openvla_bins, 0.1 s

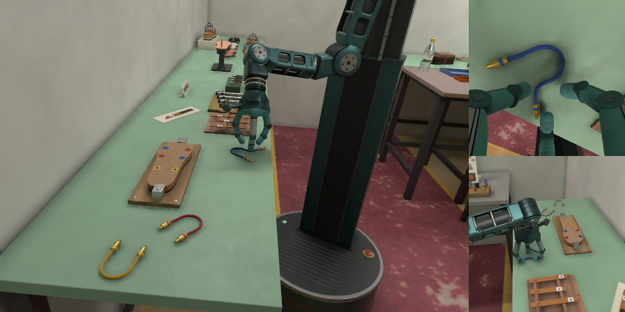R 49 -43 1019, -6 88 46, 1 -46 89, 41, tips 0 -31 152, 24 14 152, -24 14 152. Base. Camera 458, 6 -88 -46

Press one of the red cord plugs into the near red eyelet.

128 131 130 128 128 128 55 128 123 130 138 133 132 118 133 132 128 128 128
